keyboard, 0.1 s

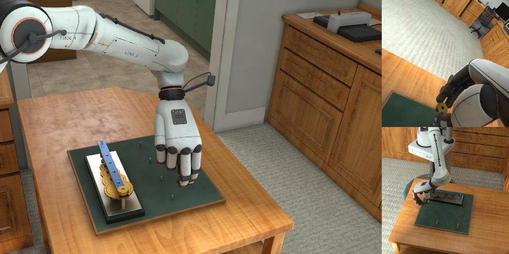R 27 681 860, 0 100 1, 26 1 -97, 18, tips 21 46 177, 34 85 179, 9 86 178, -14 58 81, -31 59 74. Base. Camera 792, 4 53 85, 100 -7 0

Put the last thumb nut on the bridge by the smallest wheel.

> a8 r9 w5 q3 x15 ring 1 0 -1
